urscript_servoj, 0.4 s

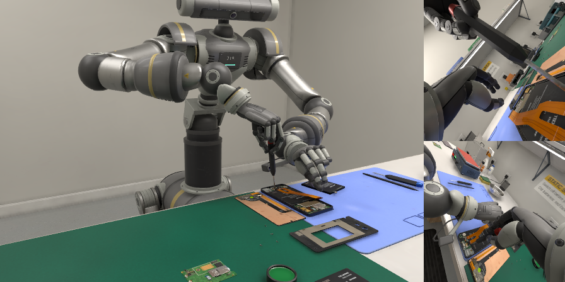R joints 97 59 -80 109 70 -42 20, 672 -154 110, 9 17 -98, 80 57 17, 3, tips 14 31 104, 21 47 106, 5 46 105, -8 36 48, -18 34 44. L joints 79 11 -82 76 -43 -46 83, 781 -107 55, 82 -10 -57, -48 43 -77, 19, tips 13 -24 104, 20 -55 105, 6 -55 105, -8 -34 56, -18 -32 50. Torso joints 164. Camera 1250 -619 298, -86 46 -23, 48 88 0
servoj([1.6976, 1.0233, -1.3894, 1.9036, 1.2254, -0.7401, 0.3479]) # right
rq_move(246) # right
set_thumb([0.014, 0.031, 0.104]) # right
set_index([0.021, 0.047, 0.106]) # right
set_middle([0.005, 0.046, 0.105]) # right
set_ring([-0.008, 0.036, 0.048]) # right
set_little([-0.018, 0.034, 0.044]) # right
servoj([1.3727, 0.1858, -1.4226, 1.3318, -0.7423, -0.8067, 1.4477]) # left
rq_move(196) # left
set_thumb([0.013, -0.024, 0.104]) # left
set_index([0.020, -0.055, 0.105]) # left
set_middle([0.006, -0.055, 0.105]) # left
set_ring([-0.008, -0.034, 0.056]) # left
set_little([-0.018, -0.032, 0.050]) # left
set_torso([0.164])

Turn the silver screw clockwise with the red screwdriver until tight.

servoj([1.6957, 1.0271, -1.3887, 1.9117, 1.2210, -0.7411, 0.3537]) # right
rq_move(254) # right
set_thumb([0.015, 0.039, 0.101]) # right
set_index([0.020, 0.042, 0.104]) # right
set_middle([0.005, 0.043, 0.103]) # right
set_ring([-0.008, 0.035, 0.049]) # right
set_little([-0.018, 0.034, 0.045]) # right
rq_move(195) # left
set_thumb([0.013, -0.023, 0.104]) # left
set_index([0.021, -0.055, 0.105]) # left
set_ring([-0.008, -0.034, 0.055]) # left
